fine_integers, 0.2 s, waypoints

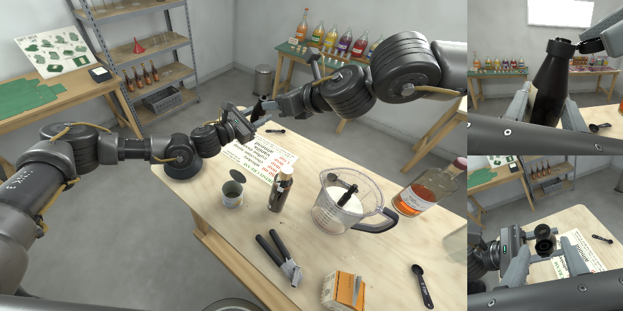R 607 -61 376, 64 53 -55, 65 -76 2, 46. L 658 -40 301, 66 -75 2, -73 -65 -19, 40. Base. Head 5 49. Camera 128 7 692, 66 6 -75, 9 -100 0
60718,-6149,37615,-23619,-8823,-12777,4560,65817,-3963,30071,16684,-9612,18609,4006,0,0,0,861,8490

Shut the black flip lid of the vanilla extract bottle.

60699,-6146,37623,-23621,-8824,-12777,4560,65838,-3781,30140,16684,-9613,18611,3266,-4,1,1,861,8487
